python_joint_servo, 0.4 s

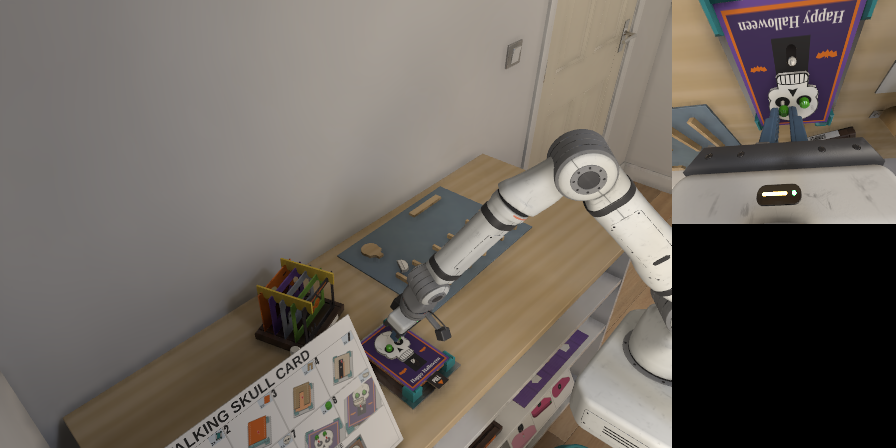R joints -39 36 110 -35 23 72, 531 314 64, 35 -1 -94, 3 100 0, 14. Torso joints 543. Base. Camera -33 1005 1049, 59 -54 -59, -70 -71 -5
arm.servo_j([-0.678, 0.622, 1.913, -0.615, 0.403, 1.255])
arm.gripper.move(0.014)
torso.move(0.543)
base.move(0.000, 0.000, 0.000)

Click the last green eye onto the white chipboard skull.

arm.servo_j([-0.675, 0.634, 1.917, -0.636, 0.390, 1.275])
arm.gripper.move(0.000)
